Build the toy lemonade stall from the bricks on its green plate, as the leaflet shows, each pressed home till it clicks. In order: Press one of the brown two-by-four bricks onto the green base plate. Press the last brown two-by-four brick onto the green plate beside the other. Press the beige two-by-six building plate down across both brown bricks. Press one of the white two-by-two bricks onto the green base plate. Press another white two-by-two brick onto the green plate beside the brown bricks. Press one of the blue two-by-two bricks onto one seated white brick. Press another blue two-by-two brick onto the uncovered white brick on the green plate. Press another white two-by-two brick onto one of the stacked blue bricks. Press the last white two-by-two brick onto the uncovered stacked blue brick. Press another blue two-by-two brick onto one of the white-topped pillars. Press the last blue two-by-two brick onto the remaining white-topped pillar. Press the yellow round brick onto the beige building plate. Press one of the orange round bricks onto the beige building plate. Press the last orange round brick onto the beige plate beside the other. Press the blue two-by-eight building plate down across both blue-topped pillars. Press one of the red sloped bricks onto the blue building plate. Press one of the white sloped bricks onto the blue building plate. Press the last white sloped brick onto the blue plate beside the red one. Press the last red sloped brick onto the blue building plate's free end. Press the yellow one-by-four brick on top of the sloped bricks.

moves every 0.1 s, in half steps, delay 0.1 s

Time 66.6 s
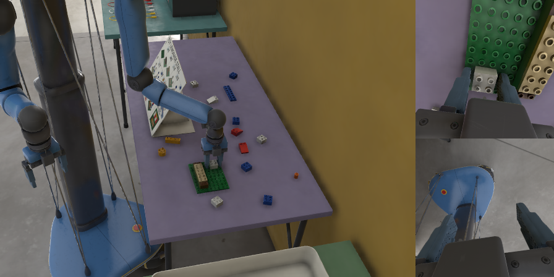C540 R387743489500600500425500434094e342704552 L519796563500600500403500475043e448713590

L501454497500500500507
L500452484500496500500
L500458466500492500500
L502470440500486500500
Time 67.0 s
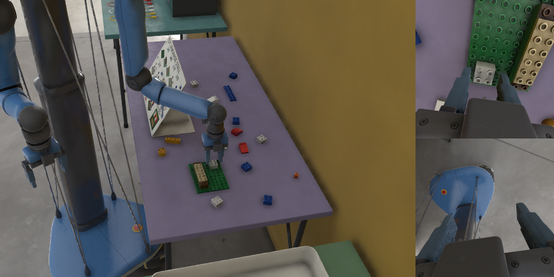C540 R387743489500600500425500434094e342704552 L520787560500600499404500473046e447713590

L505480416500480500500
L506488401501476502500
L505496395499474503500
L504504393498474501500
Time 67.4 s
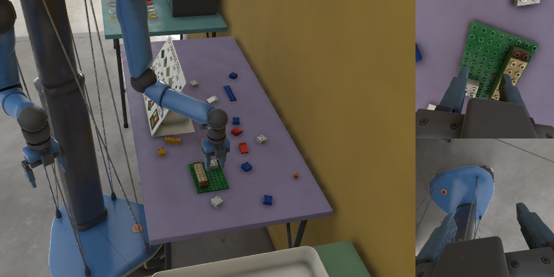C540 R387743489500600500425500434094e342704552 L520783541500600500409500458050e456712584

L504512398499476498500
L504518411500478500500
L504520427498482501500
L504518448497488499500
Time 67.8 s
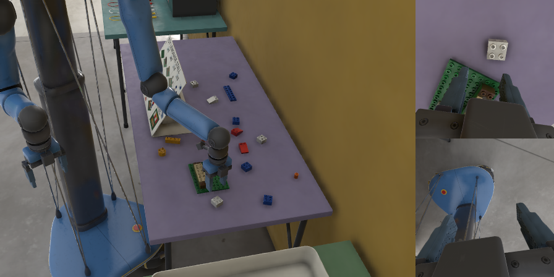C540 R387743489500600500425500434094e342704552 L521786520500600501418500442050e466709572

L503512467497492499500
L500506484498496501500
hold
hold
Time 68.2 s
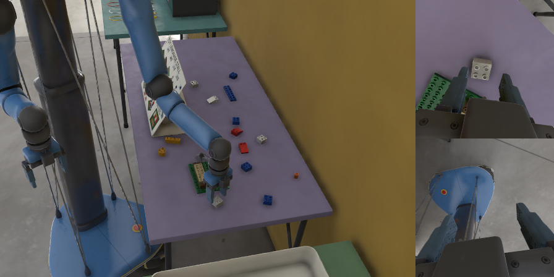C540 R387743489500600500425500434094e342704552 L522789513500600500421500438050e468708568

hold
L500500500
hold
L504506503500498500500
